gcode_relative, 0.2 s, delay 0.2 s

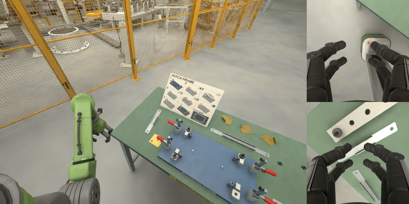R 161 -699 982, 1 1 -100, 86 51 1, 22, tips 19 -19 147, 18 19 146, -18 18 146, -18 -19 146. L 436 297 1081, 0 0 -100, 0 -100 0, 46, tips 18 31 147, 18 -31 147, -18 -31 147, -18 31 147. Base. Camera 113 4 1678, 71 5 -70, 6 -100 0

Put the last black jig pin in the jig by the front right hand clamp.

T1 G91 G1 X-14.1 Y-4.6 Z-17.2 A-0.1 B0.2 C0.0 S22.2
T2 G91 G1 X-0.3 Y-0.1 Z0.1 A0.0 B0.0 C0.0 S46.4
